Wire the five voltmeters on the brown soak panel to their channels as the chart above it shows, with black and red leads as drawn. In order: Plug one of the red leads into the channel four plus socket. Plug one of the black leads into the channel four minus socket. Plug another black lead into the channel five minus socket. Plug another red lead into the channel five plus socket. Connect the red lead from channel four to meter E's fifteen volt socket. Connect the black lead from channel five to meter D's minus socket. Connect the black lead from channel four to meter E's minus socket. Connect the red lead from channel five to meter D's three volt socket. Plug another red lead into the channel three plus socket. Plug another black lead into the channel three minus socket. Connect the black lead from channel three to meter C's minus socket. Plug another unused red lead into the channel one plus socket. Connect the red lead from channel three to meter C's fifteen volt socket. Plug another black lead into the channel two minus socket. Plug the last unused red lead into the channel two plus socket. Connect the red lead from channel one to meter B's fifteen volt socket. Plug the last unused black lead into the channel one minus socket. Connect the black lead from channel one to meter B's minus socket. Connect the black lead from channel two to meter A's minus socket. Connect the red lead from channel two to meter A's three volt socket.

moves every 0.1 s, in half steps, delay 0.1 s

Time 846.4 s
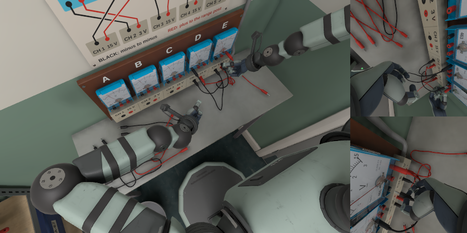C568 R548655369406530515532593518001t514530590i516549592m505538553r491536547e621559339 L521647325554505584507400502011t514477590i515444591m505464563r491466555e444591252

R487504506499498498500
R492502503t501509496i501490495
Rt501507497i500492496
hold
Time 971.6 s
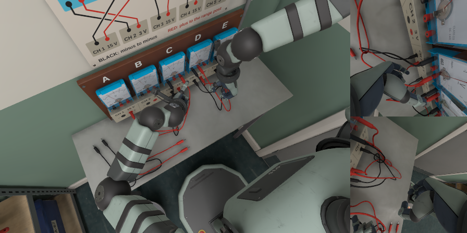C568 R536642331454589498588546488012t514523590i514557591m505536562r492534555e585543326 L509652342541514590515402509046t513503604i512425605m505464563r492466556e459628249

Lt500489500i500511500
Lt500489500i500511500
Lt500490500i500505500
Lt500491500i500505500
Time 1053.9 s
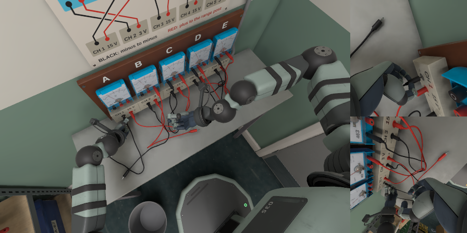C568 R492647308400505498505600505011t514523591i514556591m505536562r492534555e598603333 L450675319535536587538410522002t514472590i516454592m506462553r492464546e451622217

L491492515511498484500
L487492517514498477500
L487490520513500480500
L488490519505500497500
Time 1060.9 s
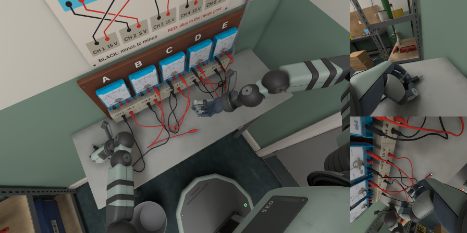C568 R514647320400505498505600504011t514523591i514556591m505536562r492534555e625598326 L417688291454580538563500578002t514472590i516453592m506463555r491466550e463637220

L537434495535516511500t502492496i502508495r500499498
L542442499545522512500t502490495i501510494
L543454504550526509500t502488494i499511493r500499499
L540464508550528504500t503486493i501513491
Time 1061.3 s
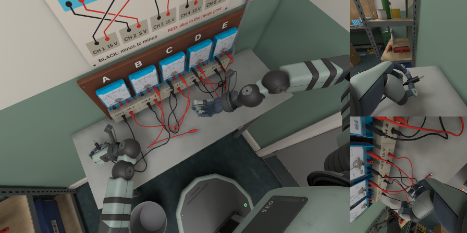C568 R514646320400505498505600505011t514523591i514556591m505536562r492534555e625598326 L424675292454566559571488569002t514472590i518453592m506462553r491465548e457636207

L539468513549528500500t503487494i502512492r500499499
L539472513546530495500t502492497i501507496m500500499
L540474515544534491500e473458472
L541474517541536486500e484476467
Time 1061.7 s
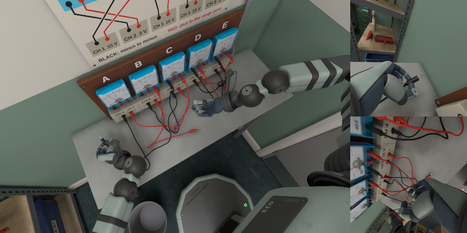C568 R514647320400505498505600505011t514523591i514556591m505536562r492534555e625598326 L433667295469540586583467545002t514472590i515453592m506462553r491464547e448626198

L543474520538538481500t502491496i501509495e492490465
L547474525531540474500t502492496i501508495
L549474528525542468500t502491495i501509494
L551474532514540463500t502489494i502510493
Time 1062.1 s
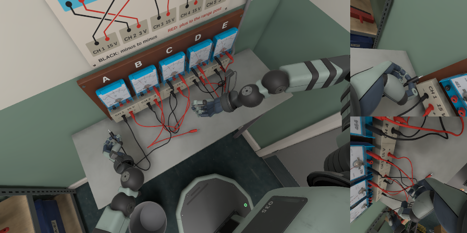C568 R514647320400505498505600505011t514523591i514556591m505536562r492534555e625598326 L443661300498517599585448510002t514472590i516453592m506462552r491464546e446622191

L554474537505538459500t502487493i502512492
L556474540492532458500t503485492i503513491
L554480541481524458500t503484492i503515490m500500501
L557480545472516459500t503483491i503515489
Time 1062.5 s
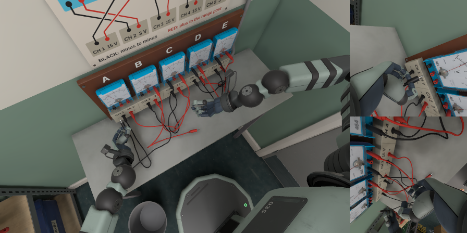C568 R513647320400505498505600505011t514523591i514556591m505536562r492534555e625598326 L455656308528508596566426487002t514472590i516453592m506462552r491464546e444618192

L559482548464508461500
L562486558459498465500
L561494563457492470500e538466635
L550500556469492481500e541480606
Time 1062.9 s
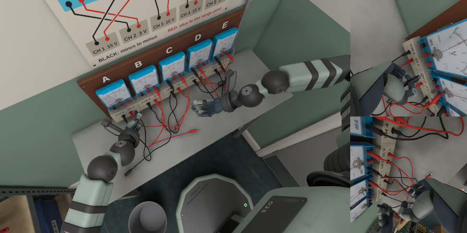C568 R513647320400505498505600505011t514523591i514556591m505536562r492534555e625598326 L468653319538520590541409503002t514472590i515453591m506462553r491464546e445611211

L531506537484496493500
L514506515494498499500t503485492i503514491
L503502501t502490495i502510494m500500499
Lt502493497i502507496
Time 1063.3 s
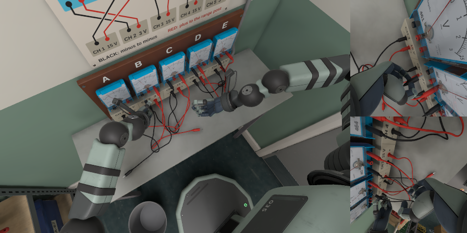C568 R514647320400505498505600504011t514523591i514556591m505536562r492534555e625598326 L475654328537530588533407518002t514472590i515453592m506462553r491464546e451608227

hold
L502498499
Li500508495
hold
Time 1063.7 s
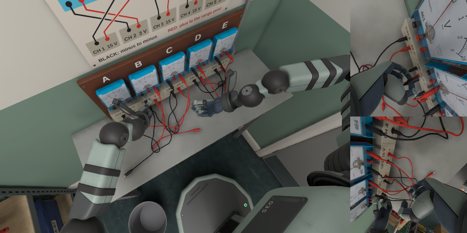C568 R514647320400505498505600505011t514523591i514556591m505536562r492534555e625598326 L475654328537530588533407518002t515472590i518453592m506462552r491464546e451608227

hold
L495502503
L492504510
L495502510
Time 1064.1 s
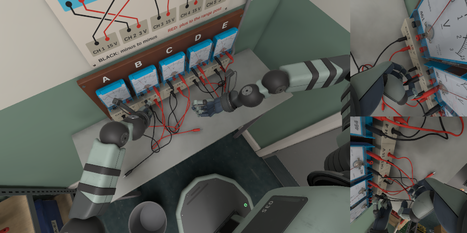C568 R514647320400505498505600505011t514523591i514556591m505536562r492534555e625598326 L475654328536530588533407518002t515472590i517453592m506462552r491464546e451608227

hold
hold
hold
hold
hold
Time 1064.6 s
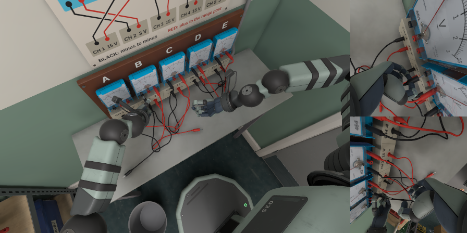C568 R514647320400505498505600505011t514523591i514556591m505536562r492534555e625598326 L474655330537530588533407518002t515472590i517453592m506462552r491464546e452608229

L498498497
hold
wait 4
L502502499
L503504501
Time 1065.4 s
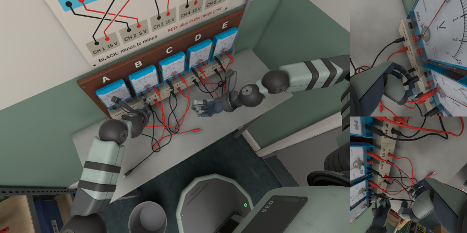C568 R514647320400505498505600505011t514523591i514556591m505536562r492534555e625598326 L474655330536530588533407518002t515472590i517453592m506462552r491464546e452608229

L501502502
L498498504502500499500
L494496506503500493500
L493496504505500492500
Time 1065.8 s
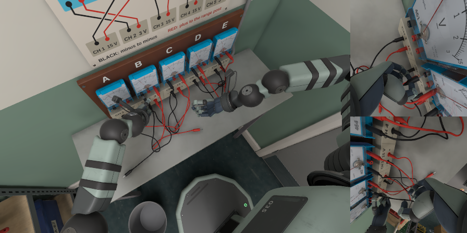C568 R514647320400505498505600505011t514523591i514556591m505536562r492534555e625598326 L474655331537530588533407518002t515472590i517453592m506462552r491464546e453608229

L492494503499500503500
L492492503494500513500t503492496m500500501
L495492503493500511500t504490495i501510493
Lt502487494i501513492
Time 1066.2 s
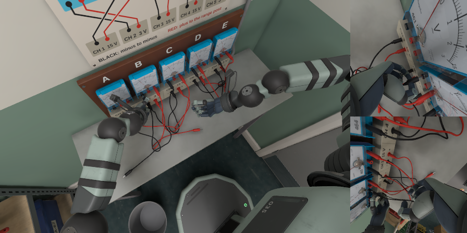C568 R514646320400505498505600505011t514523591i514556591m505536562r492534555e625598326 L473655332537531588534408519002t514472590i517453592m506462552r491464546e453607230

Lt502486493i503514491
Lt502484492i504515490
Lt503482491i504517489
hold
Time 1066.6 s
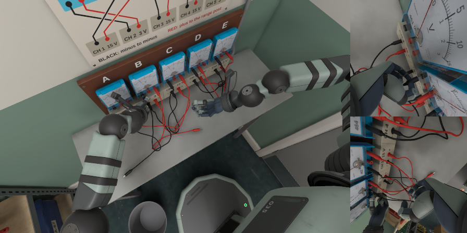C568 R514647320400505498505600505011t514523591i514556591m505536562r492534555e625598326 L473654332536533587536409520002t514472590i515453592m506462553r491464546e453606231

Lt503483490
L498496504499500503500i504517488
L493496507496500509500
L490494511
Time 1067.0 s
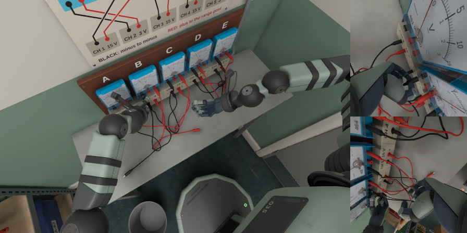C568 R514647320400505498505600505011t514523591i514556591m505536562r492534555e625598326 L473654332536534587536409520001t514471590i515453592m506462553r491464546e454606232

L490494514504500495500
L485492514512498481500
L484492515516498476500
L483492518513498483500
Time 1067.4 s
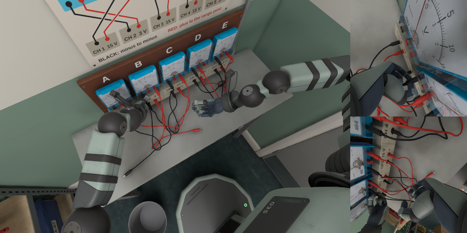C568 R514646320400505498505600505011t514523591i514556591m505536562r492534555e625598326 L472654333537532587534408519001t513471590i515452592m506462553r491464546e454606232

L483492518503498501500
L485492517494498513500
L488492515496498512500
L489492512
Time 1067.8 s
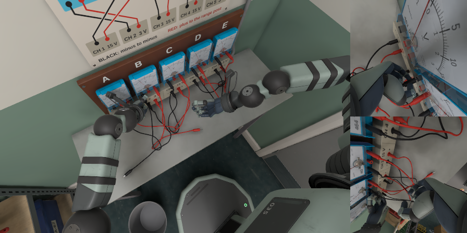C568 R514646320400505498505600505011t514523591i514556591m505536562r492534555e625598326 L471654335538529588531407518001t511471589i515452592m506462553r491464546e454606233

hold
hold
R496494479507496500500 L496496500t505485492i504517489
R492492460514490500500e489510505 L500498496t502493497i502508496
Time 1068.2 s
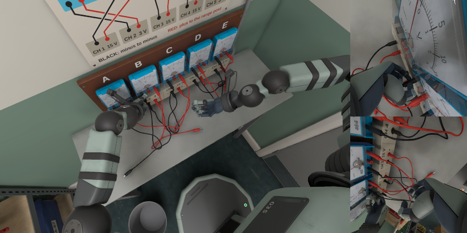C568 R514646320400505498505600505011t514523591i514556591m505536562r492534555e625598326 L470654336537531588533407519001t512471590i515452593m506462553r491464546e455605233

R481496451527480502500 L501498494t499500500i500501500
R472504449539472502500 L502498492t500501500i500499500
R465508451546468502500 L502498492
R464514454546468502500 L500498488t500501499i499499499
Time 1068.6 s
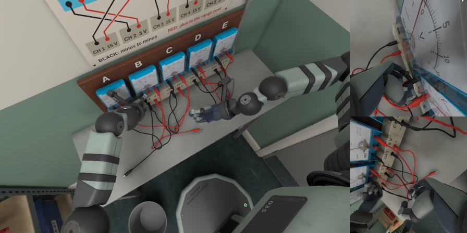C568 R510646311401506485502597523011t514523591i514556591m505536562r492534555e620601328 L470654335536530588533407518003t511472590i515452593m506462553r491464546e454606232

R463514457546468502500 L497494481t500502499i500498499
R462514458546468502500 L495490470t500501500i500499500
R458516460546470502500 L490486454t500504501i499494500m500501503r500501502
R458518460546470502500e446532504 L488484439t501505501i499493500m500501506r500502505e474508448
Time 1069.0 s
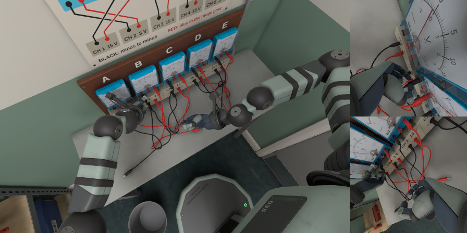C568 R502649302407513465492584553011t514523591i514556591m505536562r492534555e610605331 L470653332536530588533407518005t512474589i515450592m506462553r491464546e452606229

R458518460548470501500e443530500 L483484428502502499500t502504500i499495499m500502506r500502506
R456518459548470501500e441526500 L480488423502502496500t502501500m499500505r500502505
R454522461547470499500e435522498 L469490420503504493500m499500504r500500504
R453522459546470497500e431520496 L459492420504506491500r500500503
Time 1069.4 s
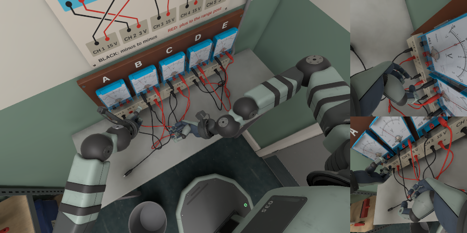C568 R494654293416526452477562575011t514523591i514556591m505536562r492534555e599611331 L466650318537529588532407517012t513478590i514444592m506464559r491466552e445607216

R451524460547470496500 L450492420504506488500
R448526459547470496500 L447492423506506487500
R447528458546470495500 L443494425508508486500
R446530459547470492500 L441492426508508486500
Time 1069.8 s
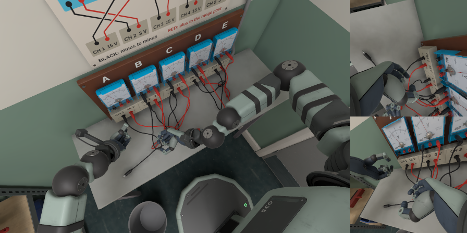C568 R483660285429546447460536584011t514523591i514556591m505536562r492534555e583614330 L456649302542523588525404513011t514477590i514444592m505464562r491466555e441607197

R443534458546470490500 L440494427508508486500
R439540460545470488500e407500464 L439494430508508486500
R433550462544470487500e406502455 L439496430508508486500
R432556467538470485500e408500447 L441496433508506486500
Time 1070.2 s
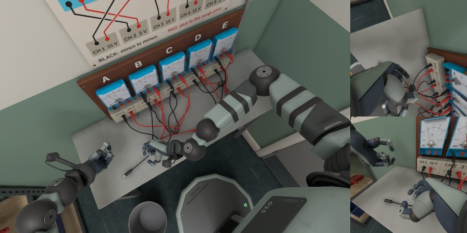C568 R471668276444567451443511581011t514523591i514556591m505536562r492534555e564614325 L443647286549513586516401507011t514477590i514444592m505464562r491466555e440605182

R443554481526478488500e431504454 L451496445507506489500
R462544496515488493500 L467496462505504492500
R482526502 L486496481
hold
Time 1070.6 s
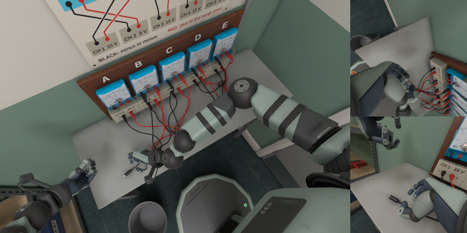C568 R459680272458581459430500572011t514523591i514556591m505536562r492534555e550614316 L432647275554505584507400501011t514477590i514444592m505464562r491466555e441603176

hold
R504498500
hold
hold
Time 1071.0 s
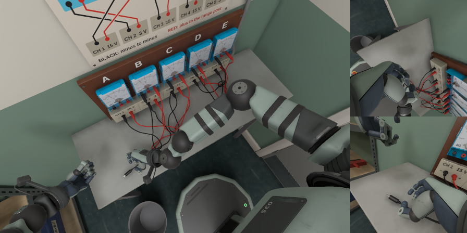C568 R459681272458581459430500571011t514523591i514556591m505536562r492534555e549615315 L432646274554505584507400501011t514477590i514444592m505464562r491466555e441603175

L504498502
R506500501 L505500504
hold
hold
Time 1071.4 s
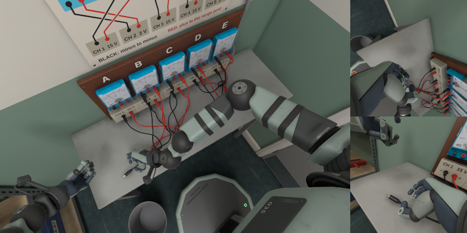C568 R459681272458581459430500572011t514523591i514556591m505536562r492534555e549615315 L432647274554505584507400501011t514477590i514444592m505464562r491466555e441603176

L504498500
hold
R493508493500502500500
R476528480501508502500
R469542473501510502500
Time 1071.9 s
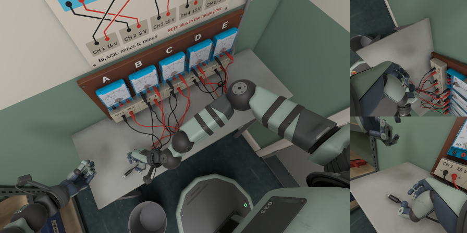C568 R458682272458581459430500572011t514523591i514556591m505536562r492534555e548615314 L432647275554505584507400501011t514477590i514444592m505464562r491466555e441603176

R477540479500508500500
R490530492
R499518498
R504512500
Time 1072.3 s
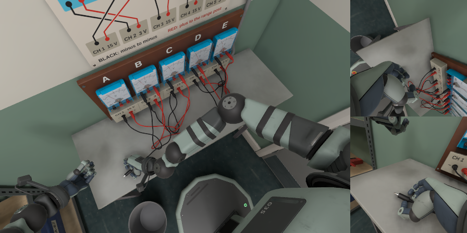C568 R453690268456581462434500575011t514523591i514556591m505536562r492534555e543620306 L432647274554505584507400501011t514477590i514444592m505464562r491466555e441603176

hold
hold
R505508497 L500500500499500498500
R506504494t499501500i500498500
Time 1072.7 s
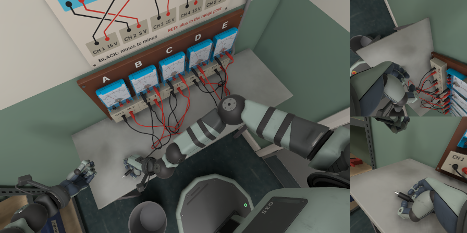C568 R453691268455581462434499576011t515523590i514556591m505536562r491534555e543621306 L432647274554505584507400501011t514477590i514444592m505464562r491466555e441603176

Rt500505500i501495500 L503498501
hold
Ri501495500
Ri500495500
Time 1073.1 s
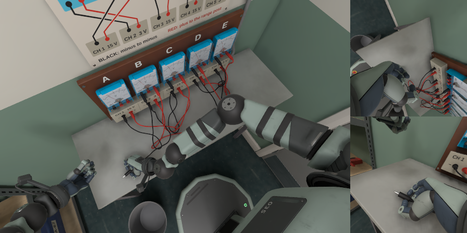C568 R453690268455581462435499576006t515526590i515553591m505536562r491534556e543621306 L432647275554505584506400502011t514477590i514444592m505464562r491466555e441603176

Ri500495500
Rt500497500i500499500
Rt500501499i501497498r500500499
Rt500505498i501494497m500500498r500500497
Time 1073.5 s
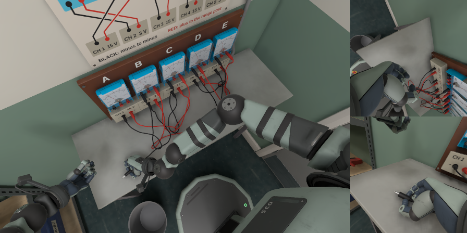C568 R453690268455581462435499576004t515527590i515549592m505536562r491534556e543621306 L432647275554505584506400502011t514477590i514444592m505464562r491466555e441603176

Rt500507497i501493497m500500497
hold
Rt500506498m500500497r500500498
Rr500500498
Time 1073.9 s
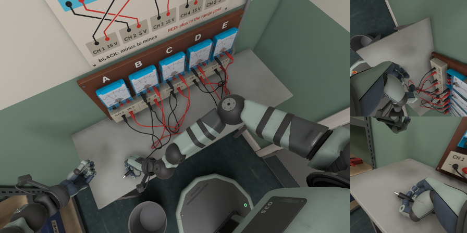C568 R453691268455581462434499576002t515527590i516547591m505536560r491534553e543621306 L432647275554505584506400502011t514477590i514444592m505464562r491466555e441603176

Rt501506498m500500497r500500498
Ri501494497r501500498
R506500498t501508496i502492496m500500497r501500498
R506480501498500501500t502514493i503487492r500500498
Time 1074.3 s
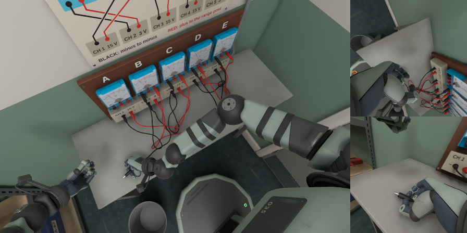C568 R453691268455581462434499575002t515528590i516547591m506536556r491534551e543621306 L432647275554505584506400502011t514477590i514444592m505464562r491466555e441603176

R504454507494504502500t502517491i503485490r500500498
R503428519482516502500t501513494i501488493m500501498r500501498e522492527
R504418533470528505500t501508496i502492496r500501498
R506428539463536505500
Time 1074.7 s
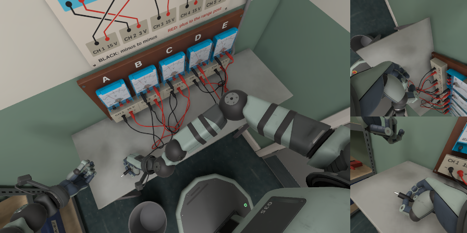C568 R453682269453579459438504578001t515528590i516547591m506537554r492535549e545619309 L432647274554505584506400502011t514477590i514444592m505464562r491466555e441603176

R503442538461538506500t501508496i500492496r500501499
R502456537461538506500r500501499
R502462534461538506500
R502468534461540506500
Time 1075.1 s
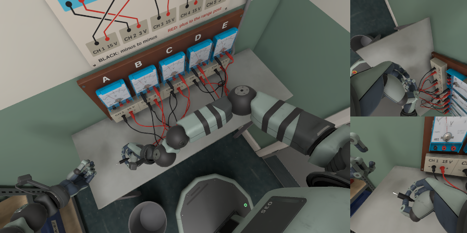C568 R453669277439564454460525588002t514528590i517547592m506537553r492536547e551621313 L432647275554505584506400502011t514477590i514444592m505464562r491466555e441603176

R502470534461540506500e514530491
R502474534461540506500e511532488
R502476534461540506500
R500478531461540506500
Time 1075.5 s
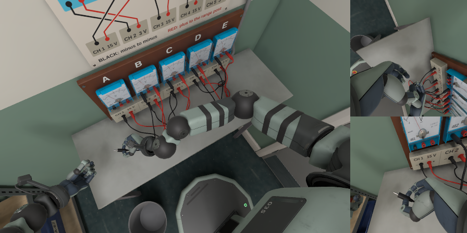C568 R452663284423549458485549586002t514528590i517547592m506537553r492536547e555627312 L432647275554505584506400502011t514477590i514444592m505464562r491466555e441603176

R500478531462540507500
R501480532462540507500t502509496i501492495
R501482532464540506500i501493496
R500484533463540505500
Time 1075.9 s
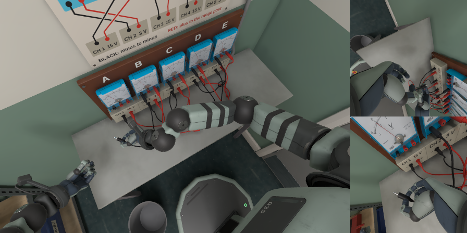C568 R451658292411535471505571570002t514528590i517547592m506537553r492536547e555632310 L432647275554505584506400502011t514477590i514444592m505464562r491466555e441603176

R498484534461540506500i500492495
R496486535462542507500e487496491
R495488536464542506500i499492496e486480504
R492490540464540506500e483470511
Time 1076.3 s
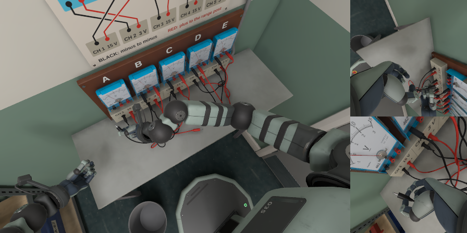C568 R450655300404526491519588544002t515528590i518547592m506537553r492536547e554634306 L432647274554505584506400502011t514477590i514444592m505464562r491466555e441603176

R492496543465538505500e483470511
R491502541474528504500i501493496e489472512
R490506532485516502500e491480508
R496506519
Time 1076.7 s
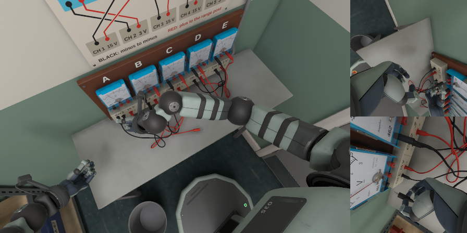C568 R447654309403522511524596517002t515528590i515547592m506537553r492536547e551628309 L432647275554505584506400502011t514477590i514444592m505464562r491466555e441603176

hold
hold
R504498500
hold
hold
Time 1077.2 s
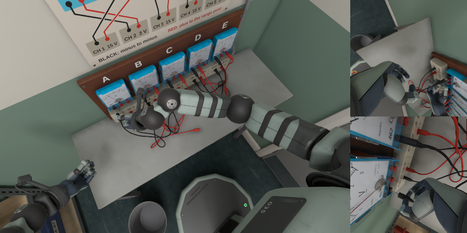C568 R447655312403522513524596514002t515528590i515547592m506537553r492536547e550627309 L432647274554505584506400502011t514477590i514444592m505464562r491466555e441603176

R499502503
R498504504
R498502504
hold
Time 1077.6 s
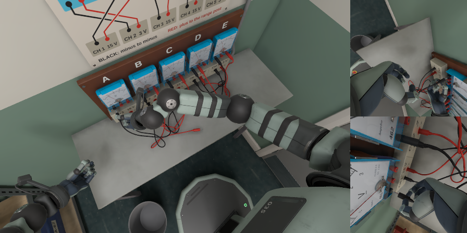C568 R446656312403522513524596514002t515528590i515547592m506537553r492536547e550627309 L432647275554505584506400502011t514477590i514444592m505464562r491466555e441603176

R502500499
hold
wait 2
R503498501
R501500502
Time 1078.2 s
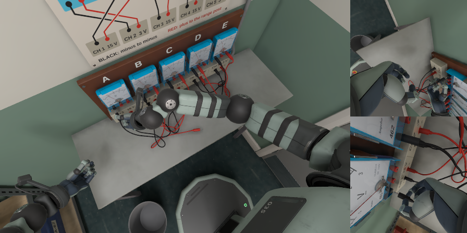C568 R445656312403522513524596514002t515528590i515547592m506537553r492536547e550627309 L432647275554505584506400502011t514477590i514444592m505464562r491466555e441603176

R500498504
R499498506
R501496509502502496500
R501496509505500492500
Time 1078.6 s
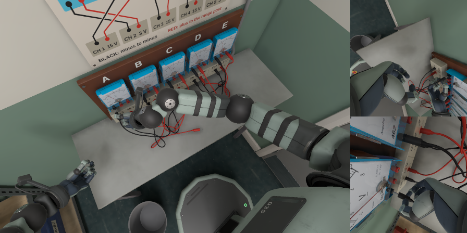C568 R445657313403522513524596514002t515528590i515547592m506537553r492536547e550626309 L432647275554505584506400502011t514477590i514444592m505464562r491466555e441603176

R501494509499500503500
R501496509494500513500
R503496508494500513500t501510495i502491494
R504496507t501511494i502489493
